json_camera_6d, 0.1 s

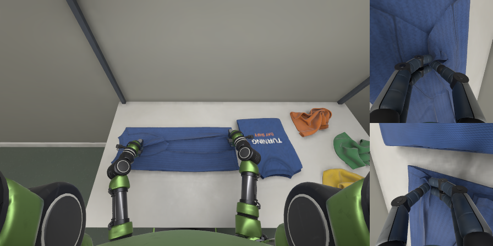R 266 87 888, 0 5 100, 22 97 -5, 0, tips 0 -11 146, 12 4 146, -12 5 146. L -248 134 845, 0 5 100, 29 -96 5, 0, tips 0 6 146, 12 -6 147, -12 -5 147. Base. Head 0 57. Camera 1623, 0 -54 -84
{"right": {"position": [0.266, 0.087, 0.888], "rotation": [0.975, -0.223, 0.011, 0.223, 0.974, -0.049], "gripper": 0.000, "thumb": [0.000, -0.011, 0.146], "index": [0.012, 0.004, 0.146], "middle": [-0.012, 0.005, 0.146]}, "left": {"position": [-0.248, 0.134, 0.845], "rotation": [-0.956, -0.292, 0.016, 0.292, -0.955, 0.046], "gripper": 0.000, "thumb": [0.000, 0.006, 0.146], "index": [0.012, -0.006, 0.147], "middle": [-0.012, -0.005, 0.147]}, "base": [0.000, 0.000, 0.000], "head": [0.001, 1.000]}

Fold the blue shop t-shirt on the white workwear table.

{"right": {"position": [0.266, 0.086, 0.888], "rotation": [0.975, -0.220, 0.034, 0.223, 0.963, -0.149], "gripper": 0.000, "thumb": [0.000, -0.011, 0.142], "index": [0.012, 0.012, 0.145], "middle": [-0.012, 0.012, 0.144]}, "left": {"position": [-0.248, 0.134, 0.844], "rotation": [-0.956, -0.291, 0.043, 0.294, -0.945, 0.145], "gripper": 0.000, "thumb": [0.000, 0.010, 0.142], "index": [0.012, -0.012, 0.144], "middle": [-0.012, -0.012, 0.144]}, "base": [0.000, 0.000, 0.000], "head": [0.000, 1.000]}
